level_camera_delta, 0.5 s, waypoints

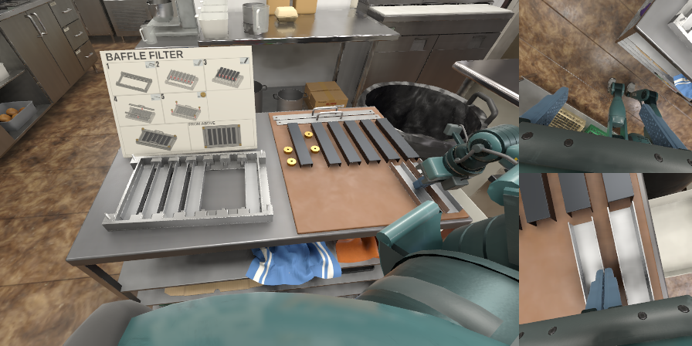R 428 465 407, -3 94 34, 99 -1 11, 1. L -394 253 47, -1 100 0, 87 1 50, 110. Base. Head -30 46. Camera 492, 0 72 69, 100 0 0

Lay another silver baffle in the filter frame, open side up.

R500457500500500500499 L500500500 B500500500
